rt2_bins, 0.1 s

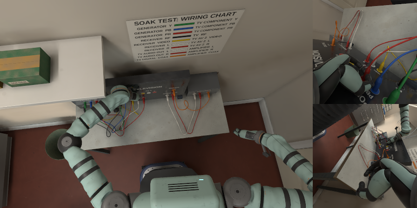R 343 -401 124, 39 -12 -91, 29 96 0, 9, tips 14 24 91, 15 54 92, 5 37 62. L 591 162 146, 40 32 -86, 6 92 38, 2, tips 19 -30 90, 15 -50 93, 6 -37 53. Base. Camera 226 63 1218, 28 -3 -96, -11 -99 0

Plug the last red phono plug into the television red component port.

0 128 128 128 128 128 128 228 128 128 128 128 128 128 128 128 128 124 127 134 128 128 128 249 128 127 128 128 128 128 128 128 128 128 128 128
